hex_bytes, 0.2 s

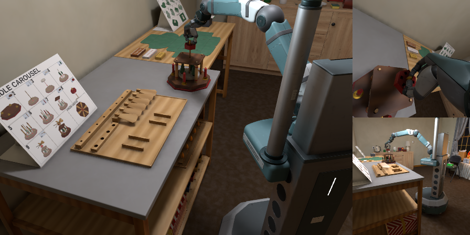R 70 506 1444, 0 100 1, -55 -2 83, 5, tips 17 29 106, 19 54 108, 6 44 64. Base. Camera 1486, 0 56 83, 100 1 0

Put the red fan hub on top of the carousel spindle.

7FF8038047FA78E761F8A80080080080080080080080080E800800800
